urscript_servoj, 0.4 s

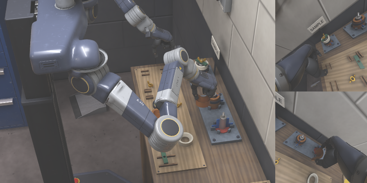R joints 36 65 -84 108 34 -86 68, 497 -84 157, 0 5 -100, 100 -2 0, 24, tips 15 19 124, 16 72 125, 6 45 63, -10 42 56, -22 42 51. L joints 69 101 -123 126 32 -48 93, 409 264 122, 1 0 -100, -99 -11 -1, 36, tips 15 -12 124, 15 -82 126, 6 -44 74, -10 -41 66, -21 -39 60. Torso joints 607. Base. Camera 112 -1357 1299, 8 76 -64, 99 -14 -5
servoj([0.6212, 1.1387, -1.4653, 1.8780, 0.5958, -1.5030, 1.1797]) # right
rq_move(191) # right
set_thumb([0.015, 0.019, 0.124]) # right
set_index([0.016, 0.072, 0.125]) # right
set_middle([0.006, 0.045, 0.063]) # right
set_ring([-0.010, 0.042, 0.056]) # right
set_little([-0.022, 0.042, 0.051]) # right
servoj([1.2108, 1.7703, -2.1445, 2.2071, 0.5636, -0.8440, 1.6181]) # left
rq_move(159) # left
set_thumb([0.015, -0.012, 0.124]) # left
set_index([0.015, -0.082, 0.126]) # left
set_middle([0.006, -0.044, 0.074]) # left
set_ring([-0.010, -0.041, 0.066]) # left
set_little([-0.021, -0.039, 0.060]) # left
set_torso([0.607])
set_base([0.000, 0.000, 0.0000])

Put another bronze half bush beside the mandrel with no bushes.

servoj([0.6969, 1.1705, -1.4327, 1.6900, 0.6745, -1.3279, 0.9642]) # right
rq_move(231) # right
set_thumb([0.018, 0.050, 0.115]) # right
set_index([0.019, 0.042, 0.116]) # right
set_middle([0.006, 0.044, 0.064]) # right
set_ring([-0.011, 0.042, 0.056]) # right
set_little([-0.021, 0.042, 0.050]) # right
servoj([1.2101, 1.7683, -2.1451, 2.2069, 0.5614, -0.8450, 1.6187]) # left
set_thumb([0.015, -0.011, 0.124]) # left
set_index([0.014, -0.082, 0.126]) # left
set_little([-0.021, -0.039, 0.059]) # left
set_torso([0.608])
set_base([0.000, 0.000, -0.0001])
